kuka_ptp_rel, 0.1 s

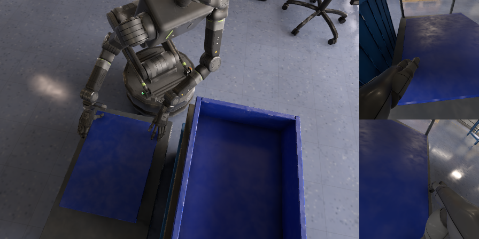R joints -15 3 52 93 43 -36 6, 153 -555 281, 10 14 -99, 45 -89 -8, 96, tips 15 -36 106, 15 130 106, 3 131 108, -13 131 104, -31 124 85. L joints 51 -7 -89 68 10 -36 71, 318 -264 286, -37 -38 -85, -84 53 13, 27, tips 56 -104 75, 27 -143 97, -19 -149 102, -28 -143 98, -40 -122 85. Torso joints 20. Camera 821 -521 1543, -31 30 -90, 56 82 8

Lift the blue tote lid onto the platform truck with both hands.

R: PTP_REL {A1 0.40, A2 0.44, A3 -0.77, A4 -2.07, A5 0.97, A6 1.63, A7 -1.26}
L: PTP_REL {A1 -0.48, A2 -0.58, A3 -0.22, A4 -2.41, A5 -0.29, A6 1.84, A7 -0.09}
L: GRIP(12.5)
